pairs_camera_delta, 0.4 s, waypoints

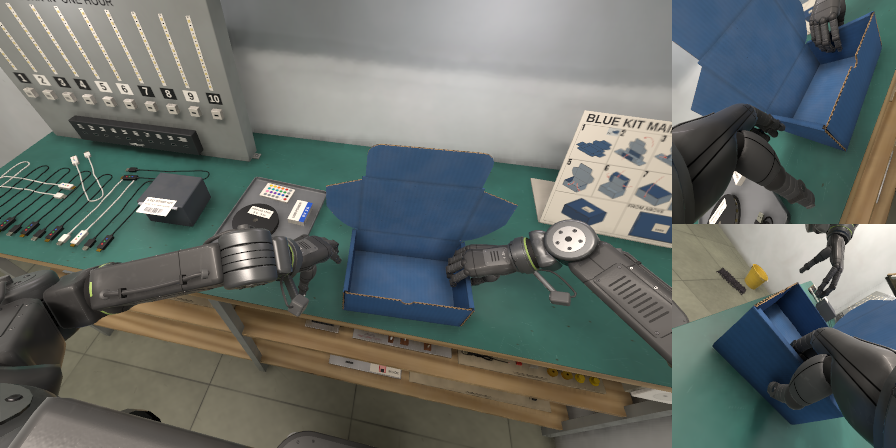R 259 118 622, -14 51 85, -99 -16 -7, 16, tips 14 27 103, 20 56 105, 4 55 105, -11 54 102, -23 54 92. L -30 94 567, 5 59 81, -67 62 -41, 79, tips 12 6 104, 18 -85 105, 3 -85 105, -11 -86 103, -23 -85 88. Base. Head 12 50. Camera 1399, 0 -64 -77

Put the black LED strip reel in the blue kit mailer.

R: position x=+0 y=+0 z=+0 rotation rx=+0.0 ry=-0.1 rz=+0.0 grip=+12 thumb thumb_x=-2 thumb_y=-8 thumb_z=+1 index index_x=-2 index_y=+4 index_z=+0 middle middle_x=+0 middle_y=+4 middle_z=+0 ring ring_x=+0 ring_y=+5 ring_z=+0 little little_x=+0 little_y=+8 little_z=+0 | L: position x=+0 y=+0 z=+0 thumb thumb_x=+0 thumb_y=+0 thumb_z=+0 index index_x=+0 index_y=+0 index_z=+0 middle middle_x=+0 middle_y=+0 middle_z=+0 ring ring_x=+0 ring_y=+1 ring_z=+0 little little_x=+0 little_y=-1 little_z=+0 | base forward=+0 left=+0 turn_left=+0.0
